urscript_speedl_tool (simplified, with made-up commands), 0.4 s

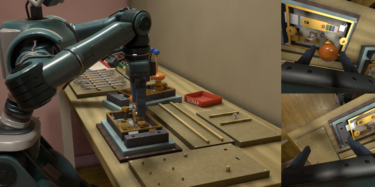R -16 311 991, 0 100 1, -12 -1 99, 110. L -20 373 1237, -1 100 0, -31 0 95, 72. Base. Camera 460, -1 27 96, 100 3 0

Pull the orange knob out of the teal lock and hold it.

right: speedl(in_tool([0.000, 0.000, 0.000, 0.00, 0.00, 0.00]), a=5)
right: rq_move(0)
left: speedl(in_tool([0.001, 0.001, 0.006, 0.00, 0.00, -0.01]), a=5)
left: rq_move(181)
set_base([0.000, 0.000, 0.000])
